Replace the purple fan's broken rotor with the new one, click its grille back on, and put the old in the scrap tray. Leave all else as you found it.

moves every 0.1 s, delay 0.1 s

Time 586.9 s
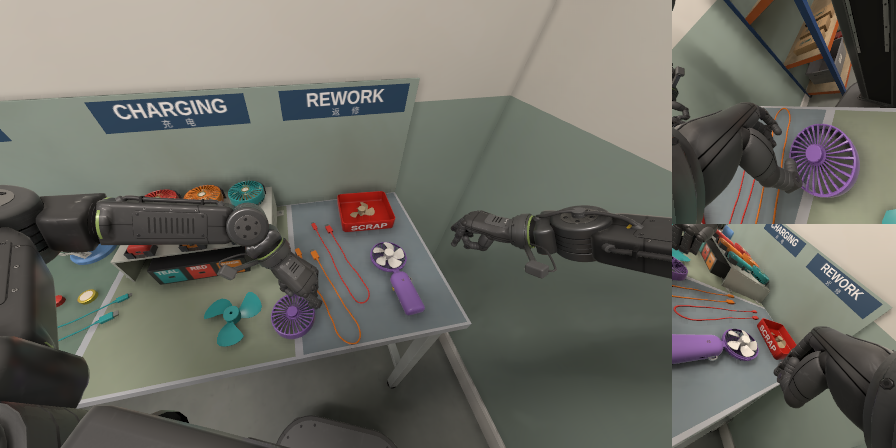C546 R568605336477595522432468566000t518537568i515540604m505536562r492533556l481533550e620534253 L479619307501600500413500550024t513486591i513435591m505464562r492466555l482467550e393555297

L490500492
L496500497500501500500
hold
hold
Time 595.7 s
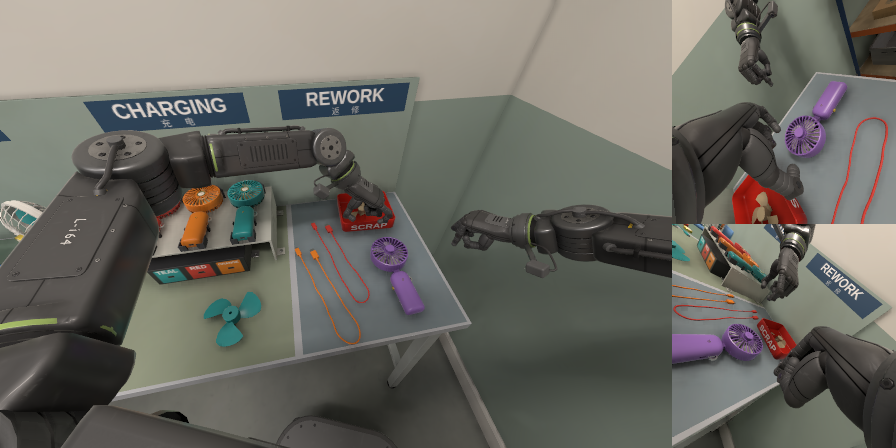C546 R568604336476595522432468566000t518537568i515540604m505536562r492533556l481533550e620534252 L518600348500600500401500515033t513492592i513430592m505464562r491466555l482467548e431547318

Ll500500501
hold
hold
Ll501500501
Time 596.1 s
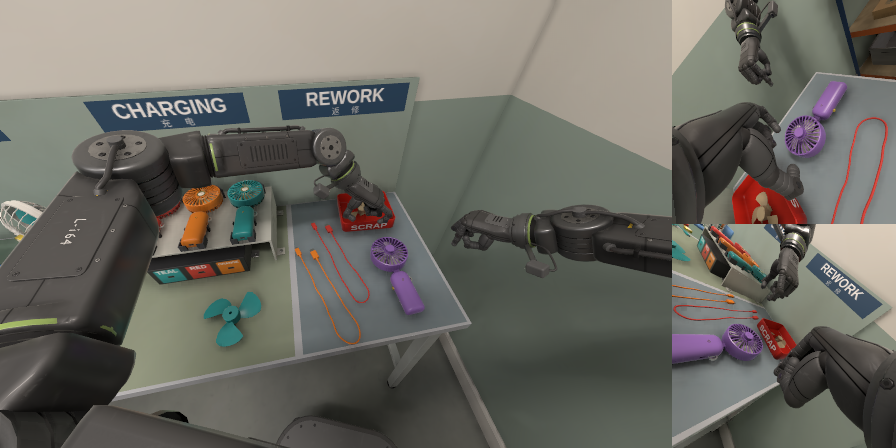C546 R568604336477595522432468566000t518537568i515540604m505536562r492533556l481533550e620534252 L518600348500600500401500515033t513492592i513430592m505464562r492466555l481467549e431547318

hold
hold
hold
hold
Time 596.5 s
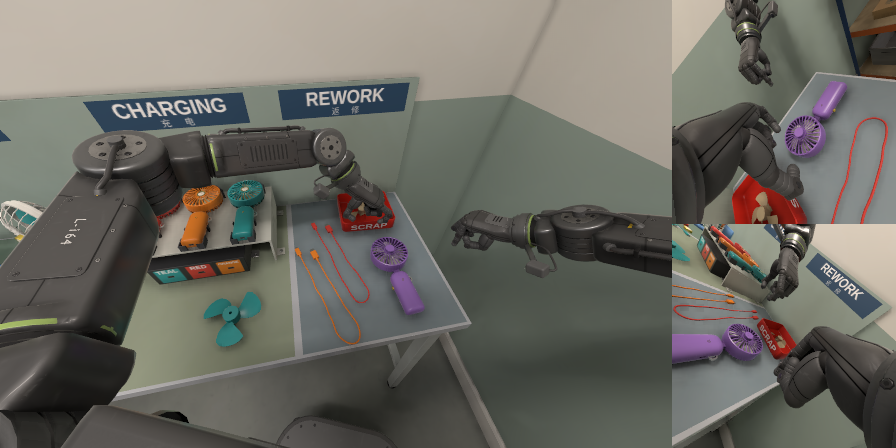C546 R568604336477595522432468566000t518537568i515540604m505536562r492533556l481533550e620534252 L518600348500600500401500515033t513492592i513430592m505464562r492466555l482467550e431547318

done
